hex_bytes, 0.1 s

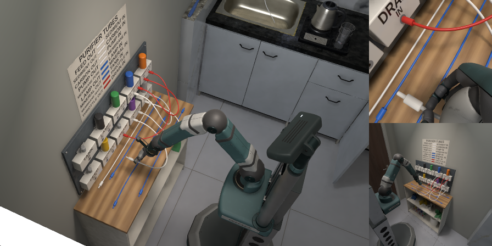R -156 1612 935, -65 64 -41, 17 64 75, 0, tips 18 37 107, 19 52 108, 6 45 62. Base. Camera 2517, 5 80 60, 100 -6 0

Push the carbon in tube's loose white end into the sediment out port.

89C82E8707FD833838FFF800800800800800800800800800800800800
